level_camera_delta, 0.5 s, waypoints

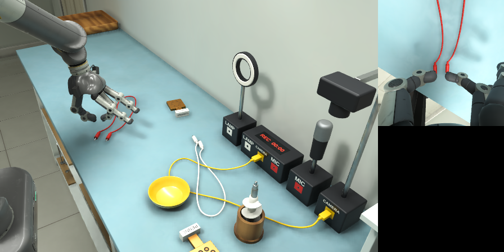R -298 629 938, 18 98 -3, 97 -18 -19, 17, tips 0 -21 158, 30 124 157, 0 19 160, -30 123 159. Base. Camera 689, 0 57 82, 100 0 0

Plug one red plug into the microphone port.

R492501502500494501501t500500500i500500500m500500500r500503498 B500500500
